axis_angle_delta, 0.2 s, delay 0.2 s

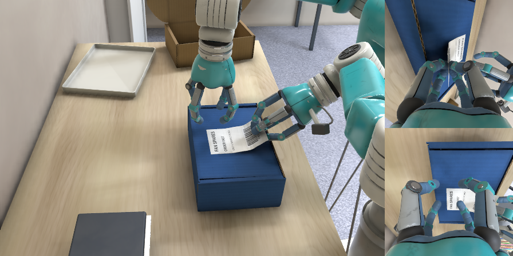R 514 -70 116, 3 -2 -100, -59 81 -3, 50, tips 0 -32 123, 32 0 123, 0 32 123, -32 0 123. L 432 -15 97, 77 -13 -62, 55 63 55, 0, tips 0 7 122, 6 0 121, 0 -6 121, -7 0 121. Base. Camera 698 552 573, -18 -77 -61, -97 23 0

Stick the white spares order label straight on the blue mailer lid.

right position: -0.2 3.8 -1.5; rotation: 0.55 -0.82 -0.17 0.2; thumb: 0.0 0.0 0.0; index: 0.0 0.0 0.0; middle: 0.0 0.0 0.0; ring: 0.0 0.0 0.0
left position: -0.1 0.0 -0.3; rotation: -0.39 0.90 -0.21 0.1; thumb: 0.1 -0.6 -0.4; index: -1.4 -0.2 -0.9; middle: 0.2 1.5 -1.0; ring: 1.4 -0.2 -0.9
base: 0.0 0.0 0.0
